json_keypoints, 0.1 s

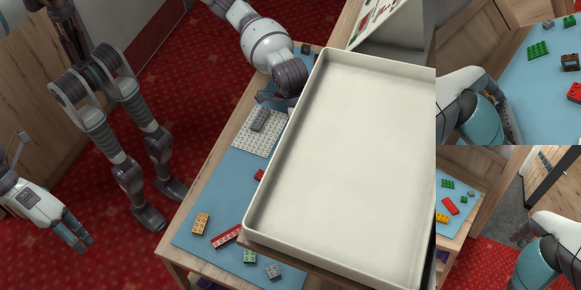R 428 -436 248, 1 1 -100, 100 1 1, 119, tips 21 -14 152, 30 130 154, 6 130 155. L 710 165 54, 1 0 -100, -89 46 0, 58, tips 22 -6 154, 22 -115 156, 8 -55 80. Base. Camera 1047 -470 1096, -44 40 -80, 78 62 -12
{"right": {"points": [427.1, -436.3, 368.3, 358.4, -436.4, 247.8, 497.4, -434.7, 248.8], "thumb": [21.3, -13.5, 151.9], "index": [29.9, 129.6, 153.6], "middle": [5.8, 130.3, 154.5]}, "left": {"points": [709.2, 165.0, 173.7, 675.4, 183.7, 53.5, 744.8, 147.3, 53.9], "thumb": [21.5, -6.1, 153.9], "index": [22.0, -115.3, 156.0], "middle": [8.4, -54.5, 80.1]}, "base": [0.0, 0.0, 0.000]}

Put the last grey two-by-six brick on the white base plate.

{"right": {"points": [427.2, -436.2, 368.4, 358.5, -436.4, 247.9, 497.4, -434.7, 248.9], "thumb": [21.3, -13.4, 152.0], "index": [30.0, 129.5, 153.6]}, "left": {"points": [680.6, 177.6, 175.7, 655.5, 195.9, 55.5, 706.0, 157.5, 55.8], "thumb": [23.6, -40.9, 150.7], "index": [24.2, -82.0, 155.8], "middle": [8.4, -55.5, 78.1]}, "base": [-0.1, 0.0, 0.000]}
